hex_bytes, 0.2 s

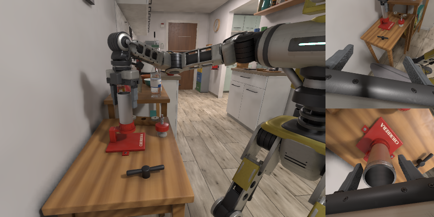R -142 168 542, 0 100 0, 90 0 -44, 78. L 257 -17 69, -65 45 62, 76 40 51, 110. Base. Camera 1100, 0 33 94, 100 0 0

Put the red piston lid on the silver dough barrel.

8008007E68007FF7E54AF800800800800800800000800800800
